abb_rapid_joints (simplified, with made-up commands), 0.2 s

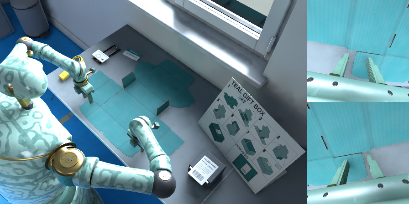R joints 99 58 -103 125 102 -84 92, 433 -223 21, -1 10 -99, 0 -99 -10, 44. L joints 87 49 -89 124 103 -96 103, 433 165 23, -1 -11 -99, -1 -99 11, 44. Torso joints 178. Base. Camera 58 -707 1261, 40 41 -82, 71 -70 0
T_ROB_R: MoveAbsJ [99.2,58.5,-103.4,124.8,102.3,-84.1,92.0], v10, fine, tool0;
T_ROB_R: g_MoveTo 43.9;
T_ROB_L: MoveAbsJ [87.3,49.0,-89.1,123.8,103.2,-95.7,103.4], v10, fine, tool0;
T_ROB_L: g_MoveTo 43.5;
Set_torso [178.1];
Set_base [0.0,0.0,0.0];

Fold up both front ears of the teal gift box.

T_ROB_R: MoveAbsJ [98.1,58.0,-103.6,124.1,101.2,-83.4,91.7], v40, fine, tool0;
T_ROB_L: MoveAbsJ [86.2,48.6,-89.3,123.2,101.8,-94.9,102.8], v40, fine, tool0;
Set_base [0.0,0.2,0.0];
